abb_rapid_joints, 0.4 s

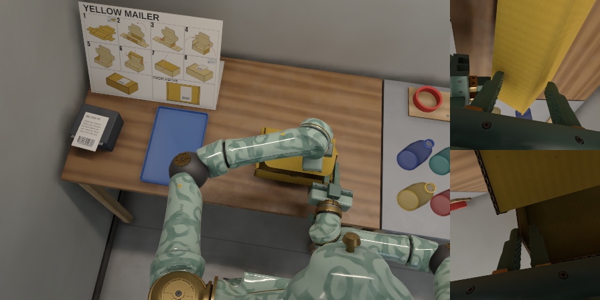R joints 49 27 -92 112 -5 -109 134, 492 -84 114, 98 -5 -17, 6 100 5, 13. L joints 74 13 -71 95 94 -107 18, 498 -26 166, 21 -23 -95, 98 2 21, 60. Torso joints 319. Base. Camera 87 168 1179, 36 5 -93, 15 -99 1
T_ROB_R: MoveAbsJ [48.8,27.2,-92.2,112.0,-4.6,-109.3,133.6], vmax, fine, tool0;
T_ROB_R: g_MoveTo 12.8;
T_ROB_L: MoveAbsJ [74.0,13.4,-70.6,95.4,93.6,-107.1,17.8], vmax, fine, tool0;
T_ROB_L: g_MoveTo 59.8;
Set_torso [319.3];
Set_base [0.0,0.0,0.0];

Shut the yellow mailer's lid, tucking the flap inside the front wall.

T_ROB_R: MoveAbsJ [47.3,31.0,-95.1,120.4,-5.2,-111.3,132.0], vmax, fine, tool0;
T_ROB_R: g_MoveTo 11.4;
T_ROB_L: MoveAbsJ [73.8,13.4,-70.7,95.2,93.1,-106.9,17.6], vmax, fine, tool0;
T_ROB_L: g_MoveTo 59.7;
